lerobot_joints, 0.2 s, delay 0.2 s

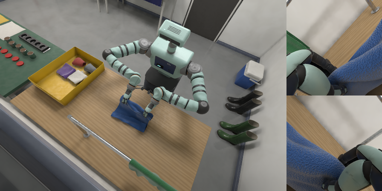R joints 90 56 -76 124 68 -102 125, 536 -95 920, 23 0 -97, 97 -1 23, 11, tips 12 27 105, 18 49 105, 3 50 105. L joints 91 54 -76 122 68 -101 124, 538 85 920, 23 0 -97, -97 1 -23, 11, tips 14 -26 105, 18 -50 106, 3 -51 105. Torso joints 178. Base. Camera 928 199 1832, -49 -20 -85, -53 84 10
{"right_j1.pos": 90.2, "right_j2.pos": 55.6, "right_j3.pos": -75.5, "right_j4.pos": 123.6, "right_j5.pos": 68.5, "right_j6.pos": -101.9, "right_j7.pos": 125.0, "right_grip.pos": 13, "right_thumb_x.pos": 12.3, "right_thumb_y.pos": 26.5, "right_thumb_z.pos": 104.6, "right_index_x.pos": 17.9, "right_index_y.pos": 49.1, "right_index_z.pos": 105.1, "right_middle_x.pos": 3.2, "right_middle_y.pos": 50.3, "right_middle_z.pos": 104.8, "left_j1.pos": 90.8, "left_j2.pos": 53.9, "left_j3.pos": -75.9, "left_j4.pos": 122.4, "left_j5.pos": 68.0, "left_j6.pos": -101.4, "left_j7.pos": 124.3, "left_grip.pos": 14, "left_thumb_x.pos": 13.6, "left_thumb_y.pos": -26.2, "left_thumb_z.pos": 104.6, "left_index_x.pos": 17.9, "left_index_y.pos": -49.8, "left_index_z.pos": 105.6, "left_middle_x.pos": 3.3, "left_middle_y.pos": -50.6, "left_middle_z.pos": 104.7, "t1.pos": 177.5, "forward.pos": 0.0, "left.pos": 0.0, "turn_left.pos": 0.0}

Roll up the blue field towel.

{"right_j1.pos": 95.2, "right_j2.pos": 55.0, "right_j3.pos": -72.3, "right_j4.pos": 116.2, "right_j5.pos": 75.4, "right_j6.pos": -99.6, "right_j7.pos": 117.1, "right_grip.pos": 0, "right_thumb_x.pos": 13.3, "right_thumb_y.pos": 29.5, "right_thumb_z.pos": 103.7, "right_index_x.pos": 17.8, "right_index_y.pos": 47.8, "right_index_z.pos": 105.1, "right_middle_x.pos": 4.2, "right_middle_y.pos": 50.3, "right_middle_z.pos": 104.8, "left_j1.pos": 95.9, "left_j2.pos": 55.4, "left_j3.pos": -73.3, "left_j4.pos": 115.8, "left_j5.pos": 74.6, "left_j6.pos": -97.0, "left_j7.pos": 115.4, "left_grip.pos": 0, "left_thumb_x.pos": 13.6, "left_thumb_y.pos": -32.8, "left_thumb_z.pos": 102.6, "left_index_x.pos": 17.0, "left_index_y.pos": -44.8, "left_index_z.pos": 103.6, "left_middle_x.pos": 3.3, "left_middle_y.pos": -48.6, "left_middle_z.pos": 104.7, "t1.pos": 176.9, "forward.pos": 0.2, "left.pos": 0.0, "turn_left.pos": 0.0}
